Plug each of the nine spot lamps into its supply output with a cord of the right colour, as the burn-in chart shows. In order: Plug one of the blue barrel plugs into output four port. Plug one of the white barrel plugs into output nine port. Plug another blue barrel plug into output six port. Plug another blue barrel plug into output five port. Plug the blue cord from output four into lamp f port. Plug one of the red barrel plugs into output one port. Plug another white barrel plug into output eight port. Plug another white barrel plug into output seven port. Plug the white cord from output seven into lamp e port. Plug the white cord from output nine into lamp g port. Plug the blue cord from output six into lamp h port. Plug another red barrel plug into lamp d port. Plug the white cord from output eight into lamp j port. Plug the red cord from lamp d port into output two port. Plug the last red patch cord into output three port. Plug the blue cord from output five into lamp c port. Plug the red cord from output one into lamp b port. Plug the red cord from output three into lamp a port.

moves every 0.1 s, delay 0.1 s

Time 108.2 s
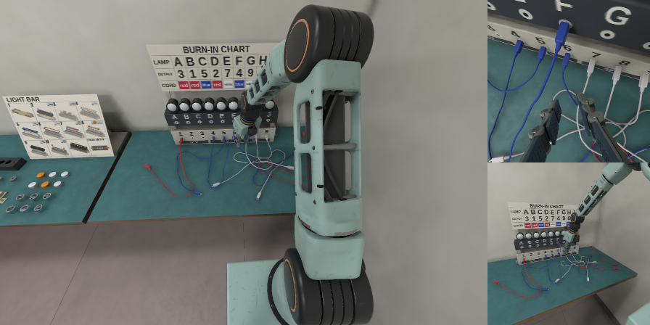C550 R500648404484595527577495563030e533525322

R491499477494471500500
R491499477495471501500
R491501476495470503500
R492502476496471504500
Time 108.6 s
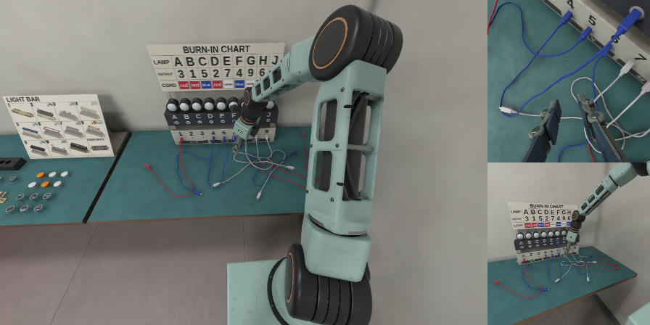C550 R496648394475596511543501590030e544528324

R492503477497471505500
R491504476497471506500
R491505477498471507500
R492504477499472509500
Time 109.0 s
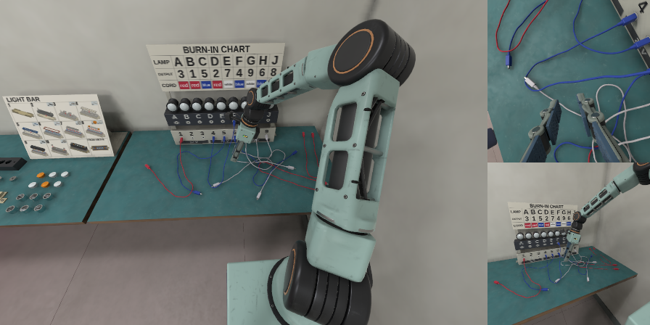C550 R492650383466594495500506600030e554534327

R492503477499473510500
R493505479500475509500
R493509482500479509500
R494515484500483508500
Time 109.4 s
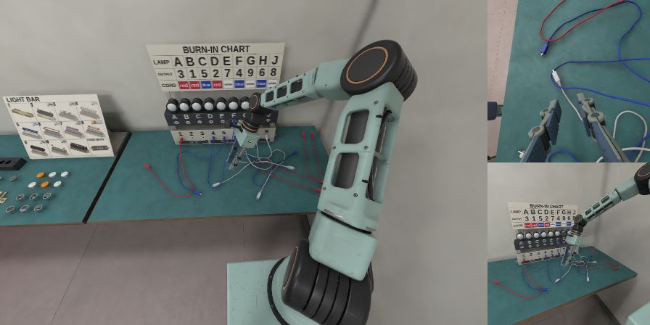C550 R489652374458589481463503593030e563542330

R497522490500489505500
R498524494500493503500
R499521498
R500514499
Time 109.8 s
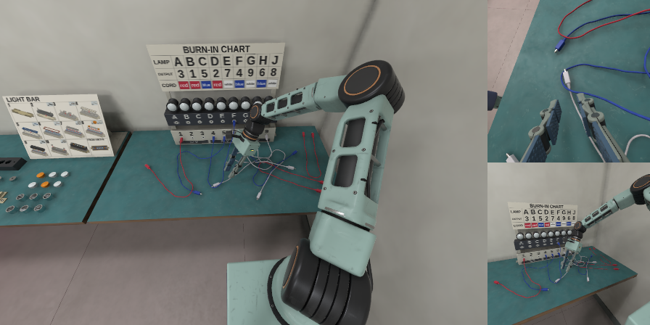C550 R488662371456586475452501588030e565551334

hold
hold
hold
R498504500
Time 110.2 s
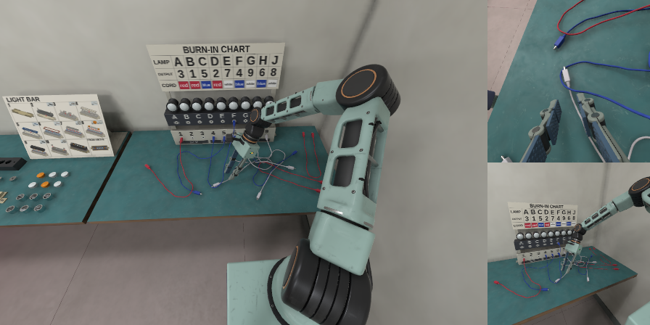C550 R488663371456587476453501588030e565551334

R496509499500501500500
R495512499
R495512499500501500500
R492511497500501500500
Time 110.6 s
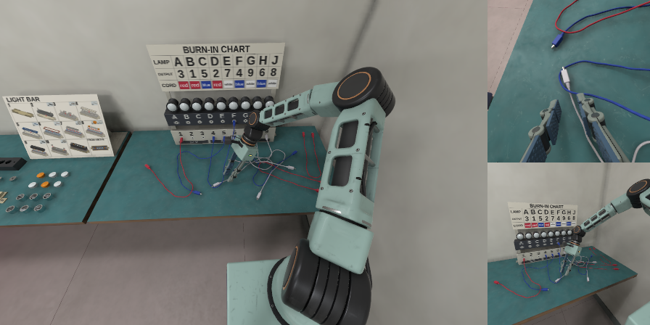C550 R486667371456586476454501589030e564554336

R489509495
R488506494
R488504493
R487503493
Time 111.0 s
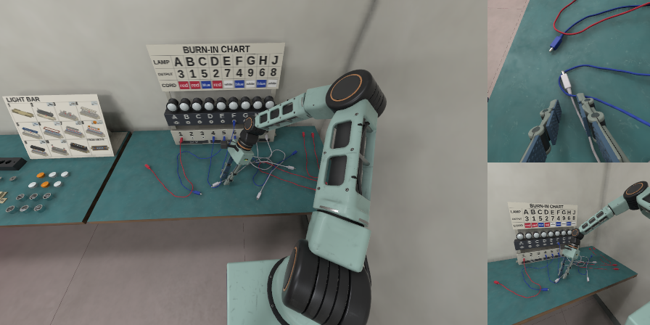C550 R481670369456586477454501589030e561555338

R487501493
R489501493
R490501493500500500500
R491501494
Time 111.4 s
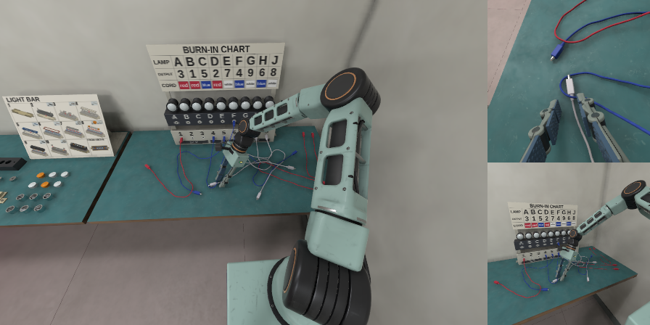C550 R477671367456587477454500589030e559554338

R492501495
R493501495
R494501495
hold
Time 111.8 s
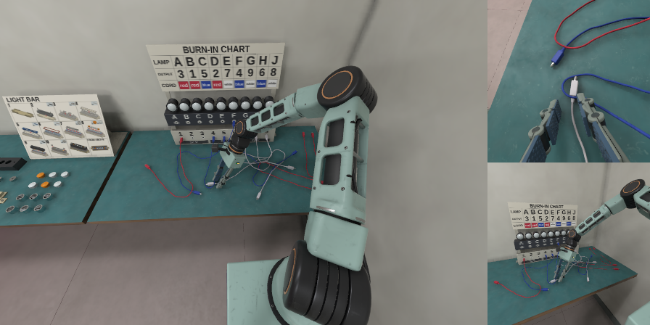C550 R474670366456587478455500589030e556553338

hold
hold
R499501497499500500480
hold
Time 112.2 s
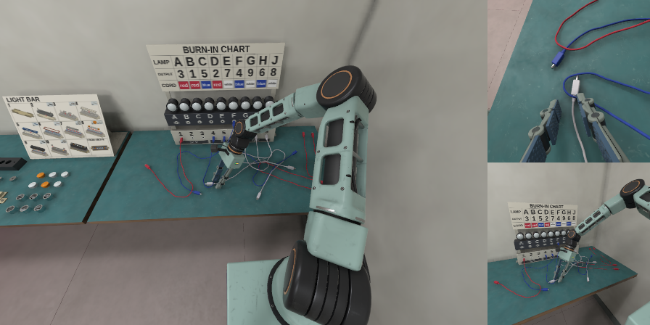C550 R473670365455587478455500589030e556553338

hold
hold
hold
hold
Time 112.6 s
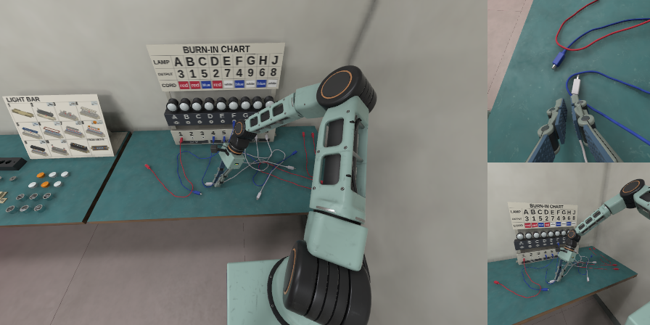C550 R473671365455587477455500589010e556553338

hold
hold
hold
hold
R500500500500500499511
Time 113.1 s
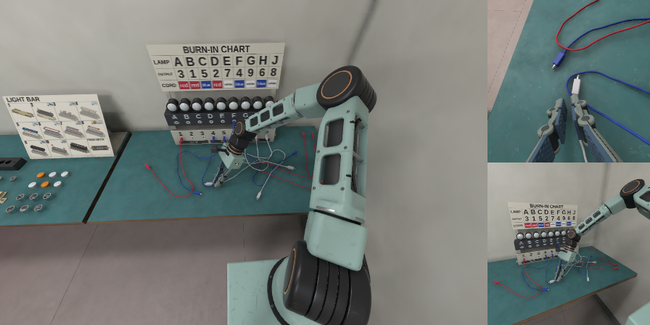C550 R473671365455587477455500589010e556553339

R501499500501500498500
R503499501502500496500
R504499503503501494500
R505499504503502492500
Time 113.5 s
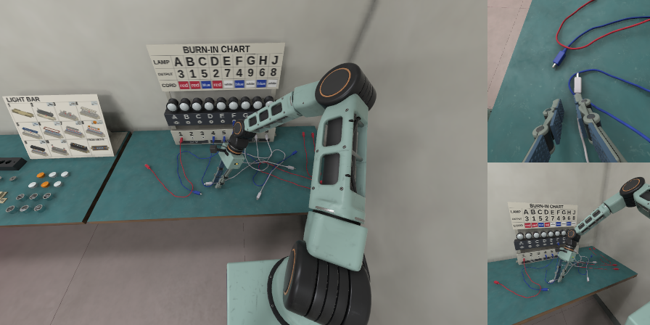C550 R474670365459589479455500589021e553550338

R505500504504502492500
R505500504504501492500
R505500503504501492500
R504501503503501493500
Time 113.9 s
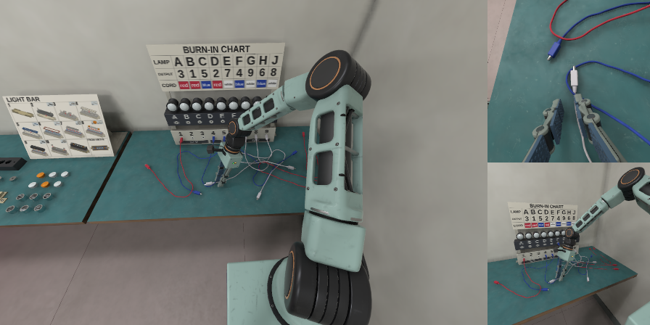C550 R476670367469594485458501591021e545543336

R503502502503501495500
R503502502502501496500
R502503501
hold
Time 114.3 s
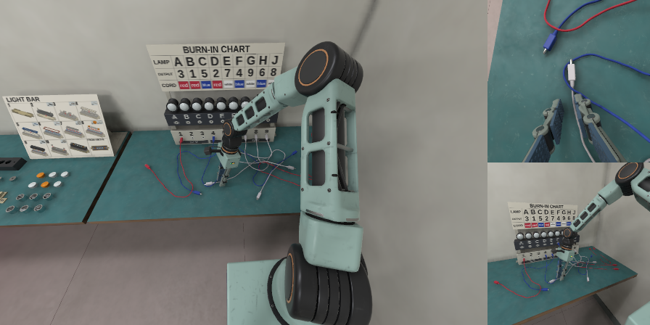C550 R478671367476596489459501591021e540541335

hold
R500500500501500500479
hold
hold
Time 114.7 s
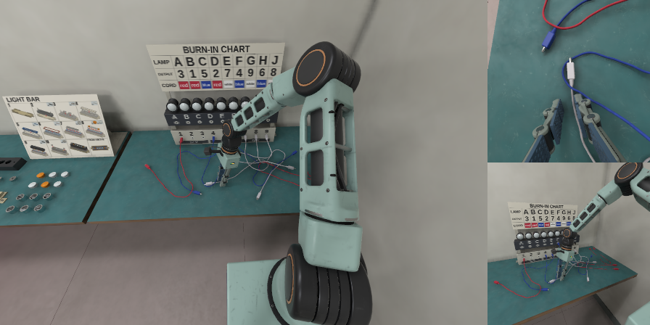C550 R478671368476596489459500591018e540541335

hold
hold
hold
hold
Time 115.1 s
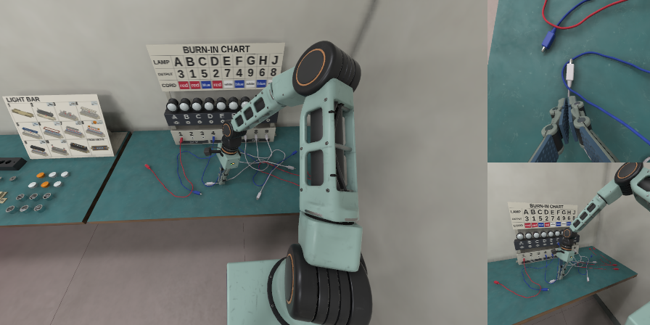C550 R478671368476597489459500591001e540541335

hold
hold
R503500501499502500500
R506499501499505501500
R509499501500507501500
